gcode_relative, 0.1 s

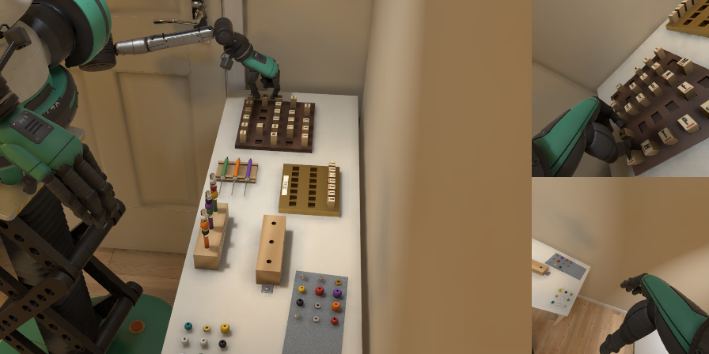R 367 -307 479, -1 0 -100, 100 0 -1, 96, tips 15 -12 123, 21 106 124, 4 106 125, -13 107 122, -28 104 102. L 333 596 44, -2 10 -99, -98 -22 0, 13, tips 15 -27 124, 15 -67 125, 7 -43 74, -10 -40 66, -21 -39 59. Base. Camera 795 -789 1036, -24 71 -66, 95 31 0

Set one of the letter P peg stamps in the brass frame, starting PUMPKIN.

T2 G91 G1 X0.0 Y0.0 Z0.0 A0.0 B0.0 C0.0 S12.1
T2 M100 (thumb) -0.1 -2.6 0.0
T2 M100 (index) 0.1 2.4 0.0
